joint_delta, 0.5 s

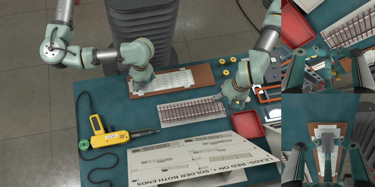R joints 73 24 -84 110 -144 116 76, 432 -66 37, 0 0 -100, -86 51 0, 30, tips 0 -25 146, 20 11 147, -18 10 146. L joints 92 35 -106 77 -112 91 -77, 584 249 61, -1 0 -100, -1 -100 0, 13, tips 0 14 133, 13 -7 133, -13 -7 133. Torso joints 338. Base. Camera 859 -129 951, -38 5 -92, 18 98 -2

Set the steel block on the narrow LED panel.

R492505496499494490498485t500513495i484488491m514492493 L500500500499500500500501t500501499i500500500m500500500 B500500500
